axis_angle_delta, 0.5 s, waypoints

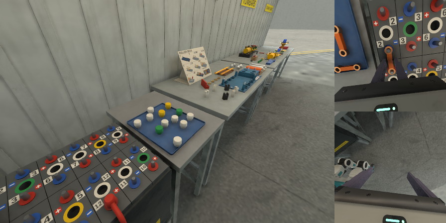R 302 -527 208, 0 0 -100, 0 -100 0, 128. L 327 420 46, 0 0 -100, 64 -77 0, 30. Base. Camera 158 -11 464, 83 -11 -54, -13 -99 0

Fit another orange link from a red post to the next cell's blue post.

right position: 0.0 0.0 0.0
left position: -4.6 7.0 3.2; rotation: -0.05 -0.19 -0.98 0.9
base: 0.0 0.0 0.0
